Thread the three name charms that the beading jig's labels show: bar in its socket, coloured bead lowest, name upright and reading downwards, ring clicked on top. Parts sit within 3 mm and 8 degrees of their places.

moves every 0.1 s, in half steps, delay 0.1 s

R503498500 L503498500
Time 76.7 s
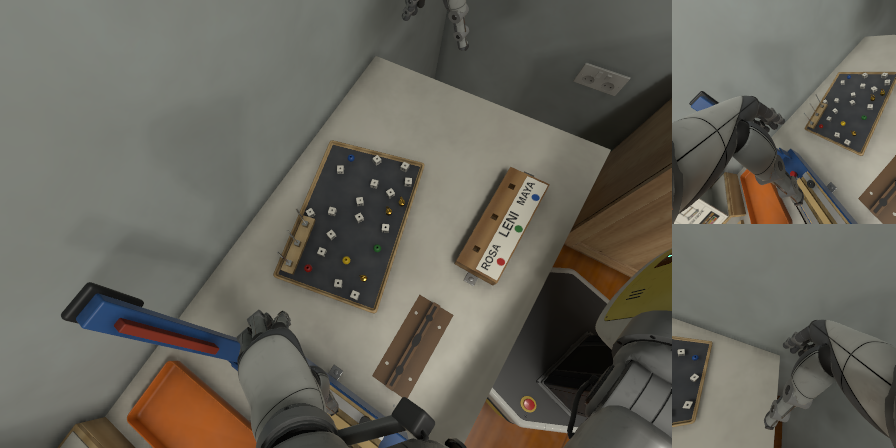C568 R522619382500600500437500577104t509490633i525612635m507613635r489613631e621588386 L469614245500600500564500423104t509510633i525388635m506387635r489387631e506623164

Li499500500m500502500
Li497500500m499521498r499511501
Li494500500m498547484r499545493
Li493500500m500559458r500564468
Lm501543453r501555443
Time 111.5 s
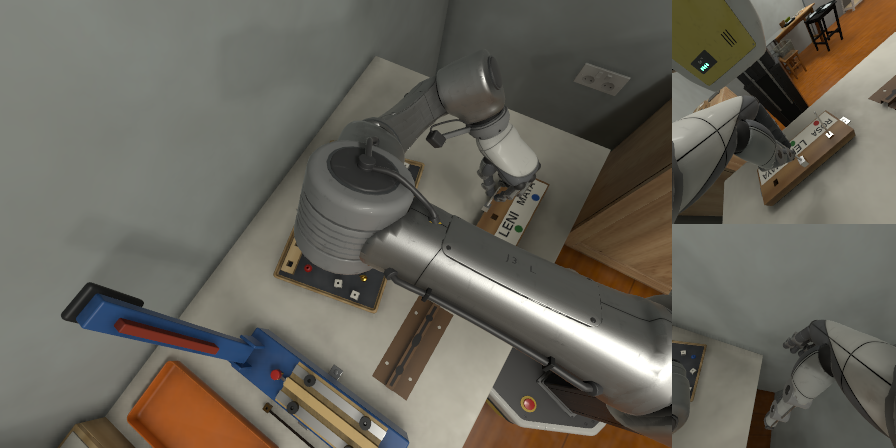C568 R541579381500600500437500577104t509490633i525612635m507613635r489613631e636547391 L554661319506600494424508564000t517459634i517441636m507453577r489456569e488578280

L536520503501474498500
L520516501501484498500
L510512500
hold
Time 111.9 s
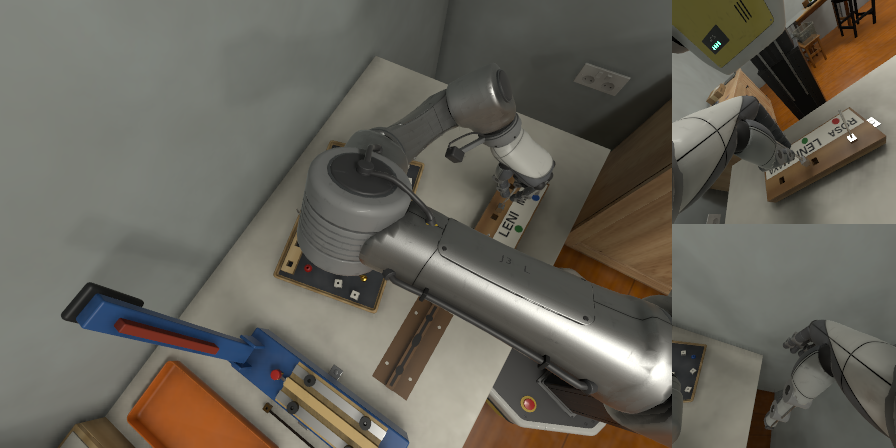C568 R541579381500600500437500577104t509490633i525612635m507613635r489613631e637547391 L559664320507600496417508555000t517459634i517441636m507453577r489456569e488581280

hold
hold
hold
hold
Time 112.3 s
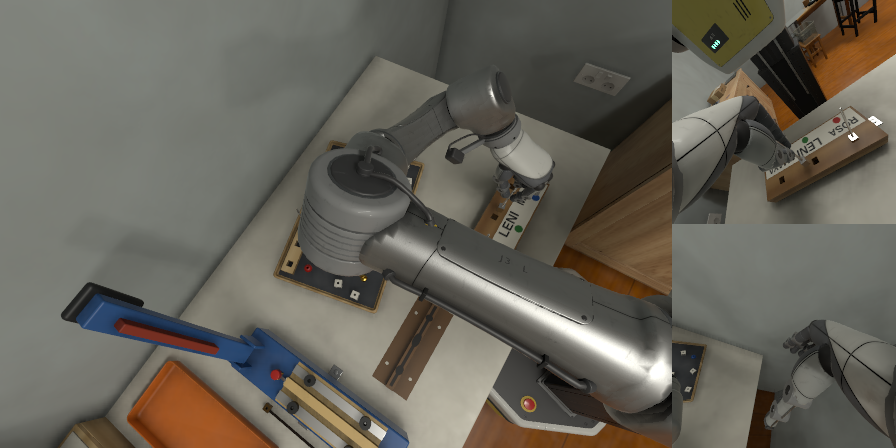C568 R541579381500600500437500577104t509490633i525612635m507613635r489613631e637547391 L559665320507600496417508555000t517459634i517441636m507453577r489456569e488581280

hold
hold
L499500494500502500500
L496500492500506500500
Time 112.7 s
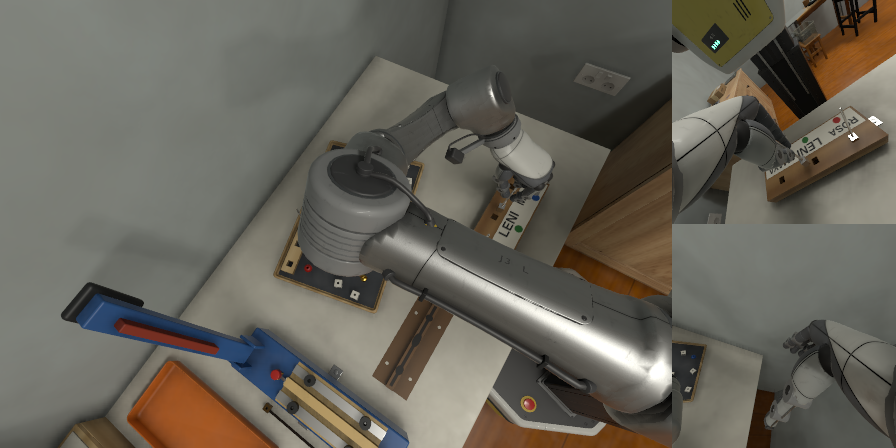C568 R541579381500600500437500577104t509490633i525612635m507613635r489613631e637547391 L559665320507600496417508555000t517459634i517441636m507453577r489456569e488581280

L493500489500506500500
L493500487500506500500
L494502488500506500500
L495502491500506500500
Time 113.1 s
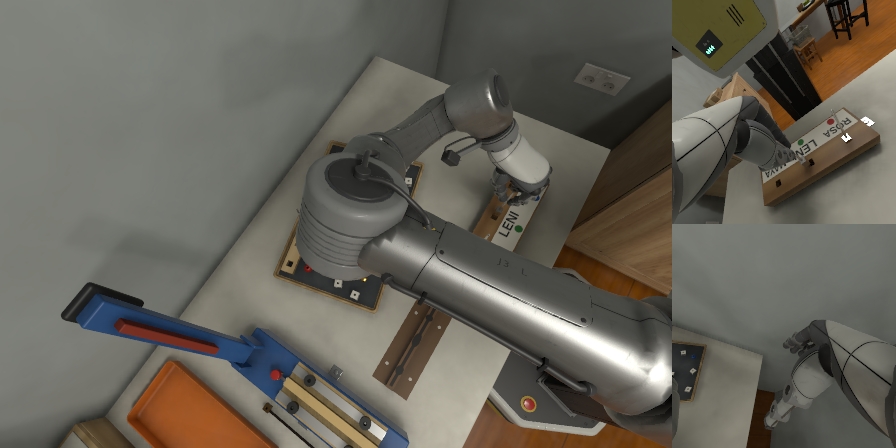C568 R541579381500600500437500577104t509490633i525612635m507613635r489613631e637547391 L557665317507600496420508559000t517459634i517441636m507453577r489456569e488582279

hold
hold
hold
hold
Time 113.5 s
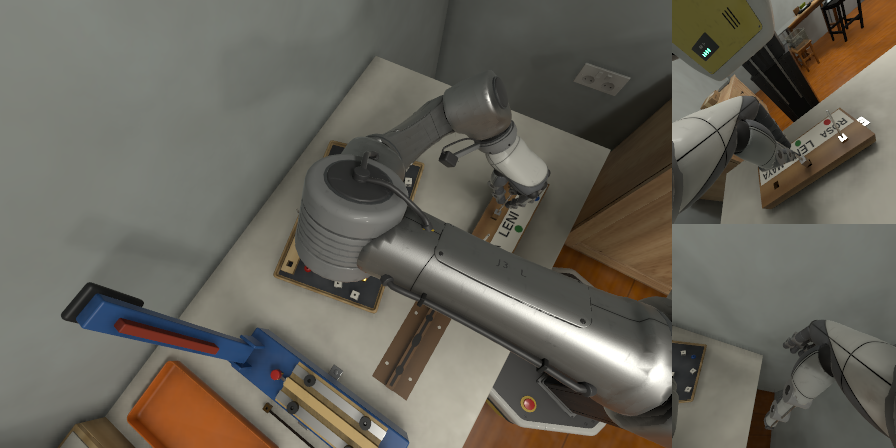C568 R541579381500600500437500577104t509490633i525612635m507613635r489613631e637547391 L557665317507600495421509560000t517459634i517441636m507453577r489456569e487582279

hold
hold
hold
hold
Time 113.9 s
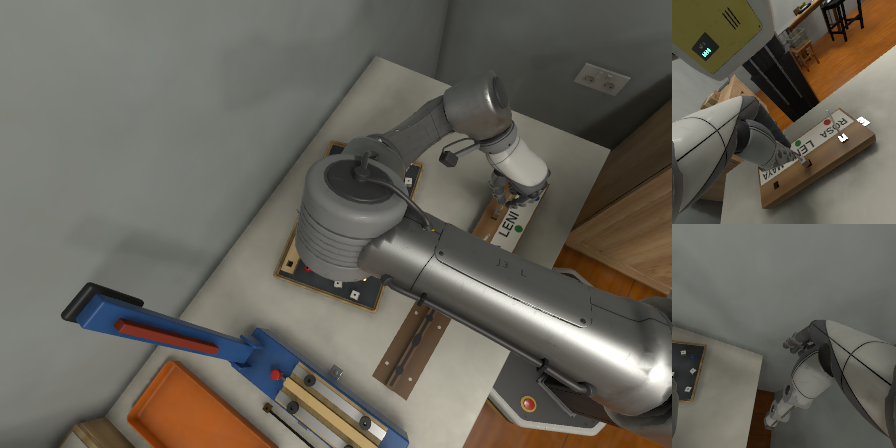C568 R541579381500600500437500577104t509490633i525612635m507613635r489613631e637547391 L557665317507600495421509560000t517459634i517441636m507453577r489456569e487582279

hold
hold
L503502497
L503508497
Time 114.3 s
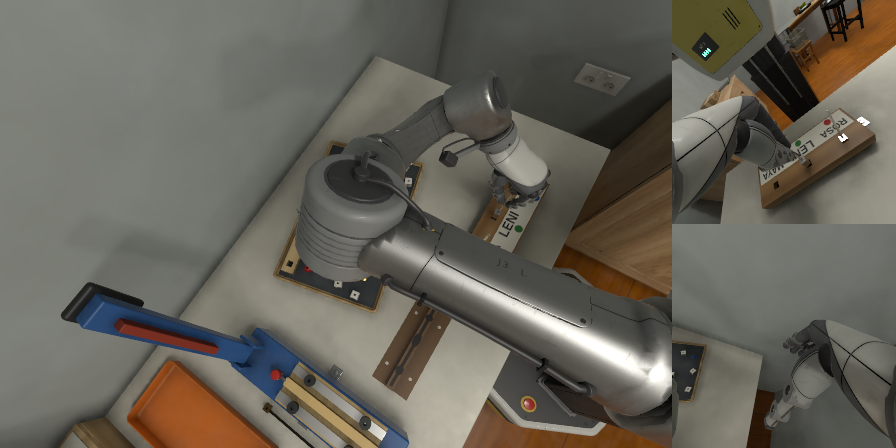C568 R541579381500600500437500577104t509490633i525612635m507613635r489613631e637547391 L557666317507600495421509560000t517459634i517441636m507453577r489456569e487582279

L503512497
L501508498
hold
L501500498
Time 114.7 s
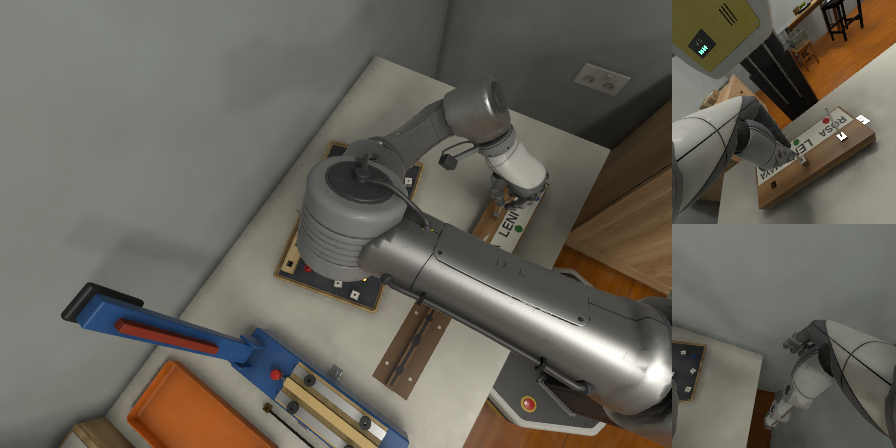C568 R541579381500600500437500577104t509490633i525612635m507613635r489613631e637547391 L557668317507600495421509560000t517459634i517441636m507453577r489456569e488583279

hold
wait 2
L501504498t499499500i500501500
L501508498t500499500i500501500
L503508500t500501500i500499500
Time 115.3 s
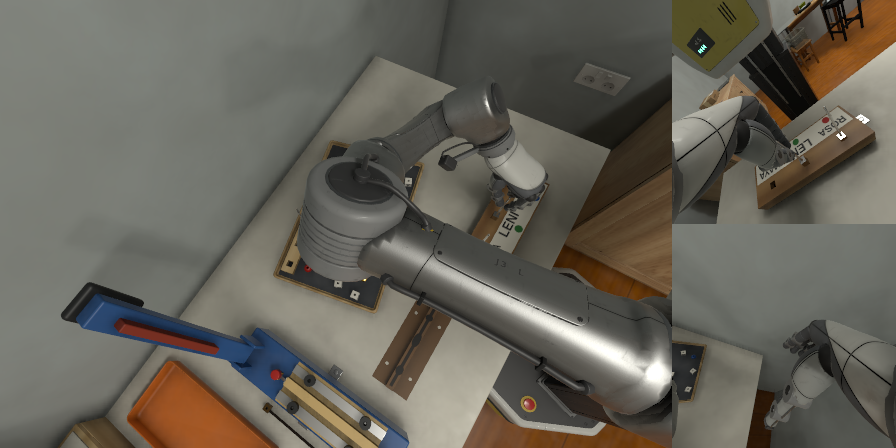C568 R541579381500600500437500577104t509490633i525612635m507613635r489613631e637547391 L557669317507600495421509560000t517459635i517441636m507453577r489456569e488584279

L503504500
L501502498t500502500i500498500
hold
Lt499505500i499494500
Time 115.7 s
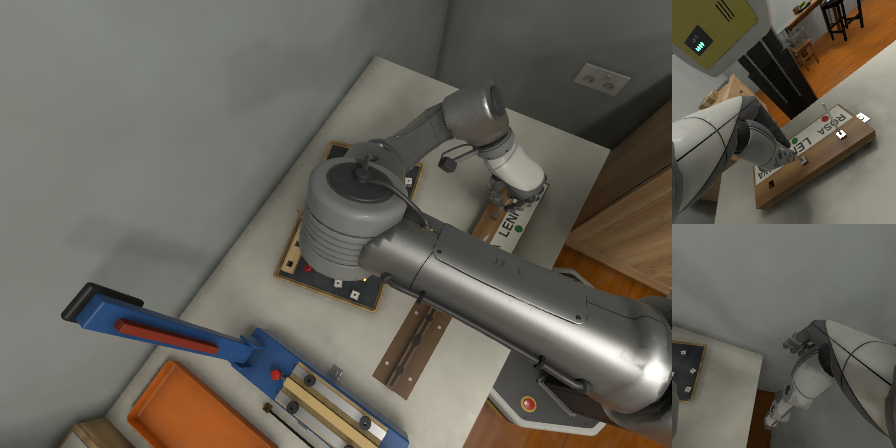C568 R541579381500600500437500577104t509490633i525612635m507613635r489613631e637547391 L557670317507600495421509560000t517461635i517439636m507453577r489456569e488584279

Lt499505500i499494500m500500502r500500501
hold
Li500497500m500500502r500501502
L501496498
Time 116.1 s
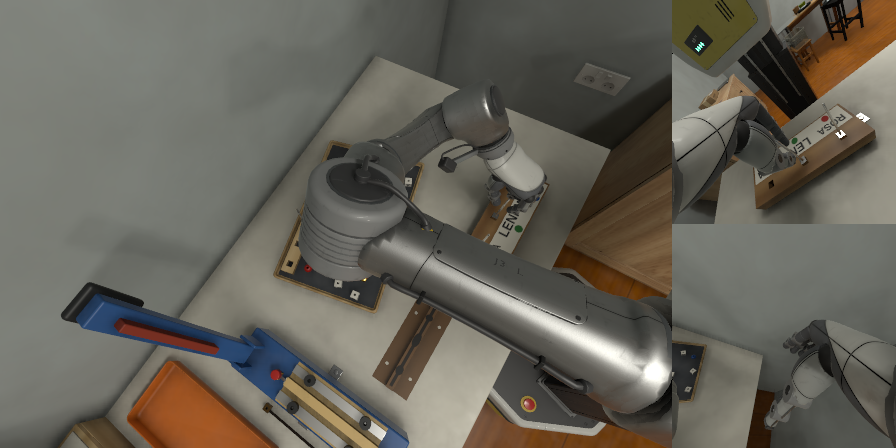C568 R541579381500600500437500577104t509490633i525612635m507613635r489613631e637547391 L557670317507600495421509560006t516465635i517434636m507453579r489456570e488584279

L501480498
L501462498500502500500
L501440498500512500500
L494426498500522500500
